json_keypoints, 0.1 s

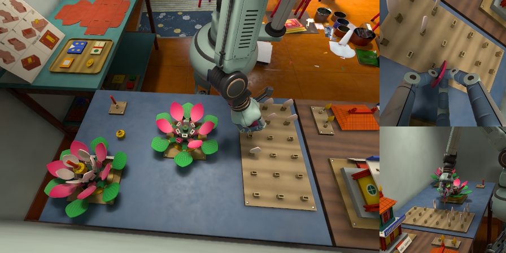R 358 94 108, -1 51 -86, 100 -1 -1, 0, tips 0 -10 146, 6 4 144, -4 4 145. Base. Camera 687 -99 652, -50 -5 -86, -7 100 -1
{"arm": {"points": [358.7, 33.1, 211.6, 348.0, 94.1, 108.3, 368.0, 94.0, 108.1], "thumb": [0.0, -9.5, 146.1], "index": [5.6, 4.2, 144.5], "middle": [-4.2, 4.4, 144.9]}, "base": [0.0, 0.0, 0.000]}

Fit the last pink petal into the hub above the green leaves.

{"arm": {"points": [377.7, -3.1, 235.4, 363.4, 63.9, 136.4, 383.3, 62.8, 134.8], "thumb": [0.0, -0.5, 141.3], "index": [-0.3, -0.8, 140.5], "middle": [0.9, -2.7, 140.8]}, "base": [0.0, -0.2, 0.000]}
